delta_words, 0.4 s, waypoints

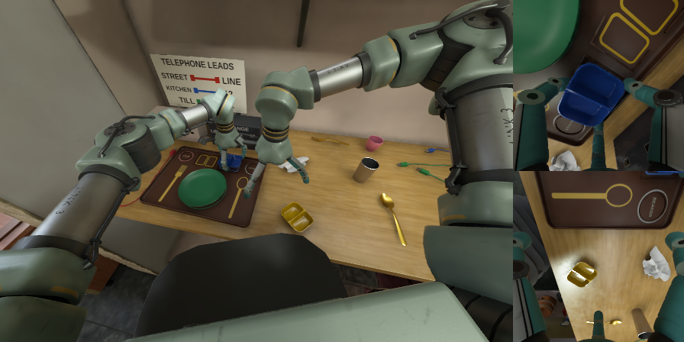R 44 395 325, 0 100 0, 69 0 72, 142, tips 0 -100 135, 87 50 135, -87 50 135. L -107 501 502, 0 100 0, -74 0 67, 80, tips 0 48 147, 43 -25 147, -40 -23 147. Base. Head -9 49. Camera 1326, 0 75 66, 100 0 0

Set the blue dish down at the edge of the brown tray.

R right 0 tipaway 0t500500500i501500500m500500500 L down 4 close 3t500499500i498503500m500500499 B500500500 E499500
